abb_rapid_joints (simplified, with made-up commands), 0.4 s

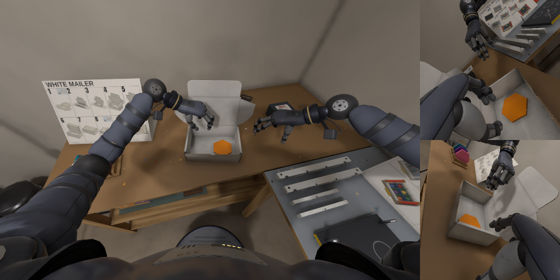R joints 62 71 -66 107 114 -52 -47, 490 -234 157, 7 19 -98, 35 92 21, 96, tips 15 -12 123, 24 106 124, 6 107 125, -10 41 66, -22 39 60. L joints 50 26 -39 92 88 -79 -44, 527 36 160, 1 -25 -97, -1 97 -25, 36, tips 15 -21 124, 23 -72 125, 7 -72 125, -10 -40 66, -21 -40 59. Torso joints 701. Base. Head 1 52. Camera 126 0 586, 62 1 -79, 1 -100 0
T_ROB_R: MoveAbsJ [61.9,70.7,-65.9,106.9,113.9,-51.9,-46.8], v10, fine, tool0;
T_ROB_R: g_MoveTo 96.0;
T_ROB_R: Set_thumb [14.9,-12.1,123.0];
T_ROB_R: Set_index [23.8,105.5,124.4];
T_ROB_R: Set_middle [6.1,106.6,125.2];
T_ROB_R: Set_ring [-9.8,40.6,66.5];
T_ROB_R: Set_little [-21.5,38.7,60.3];
T_ROB_L: MoveAbsJ [50.1,26.1,-39.3,91.9,88.1,-78.6,-43.9], v10, fine, tool0;
T_ROB_L: g_MoveTo 36.2;
T_ROB_L: Set_thumb [14.9,-21.2,124.1];
T_ROB_L: Set_index [23.4,-72.4,125.2];
T_ROB_L: Set_middle [6.7,-72.4,125.2];
T_ROB_L: Set_ring [-10.1,-40.1,66.0];
T_ROB_L: Set_little [-21.2,-39.5,59.1];
Set_torso [701.4];
Set_base [0.0,0.0,0.0];
Set_head [0.6,51.9];

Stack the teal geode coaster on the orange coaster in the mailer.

T_ROB_R: MoveAbsJ [62.0,70.7,-66.0,106.9,113.8,-51.9,-46.7], v10, fine, tool0;
T_ROB_R: Set_thumb [14.8,-11.6,123.5];
T_ROB_R: Set_index [23.9,105.6,124.6];
T_ROB_R: Set_middle [6.2,105.9,125.6];
T_ROB_R: Set_ring [-10.1,40.7,66.3];
T_ROB_R: Set_little [-21.3,38.9,60.6];
T_ROB_L: MoveAbsJ [47.9,38.5,-31.6,99.4,95.3,-84.1,-42.6], v300, fine, tool0;
T_ROB_L: g_MoveTo 36.4;
T_ROB_L: Set_thumb [15.0,-20.8,124.3];
T_ROB_L: Set_index [23.4,-72.5,125.1];
T_ROB_L: Set_ring [-10.2,-39.9,65.9];
T_ROB_L: Set_little [-21.2,-39.6,58.4];
Set_base [0.1,0.0,0.0];
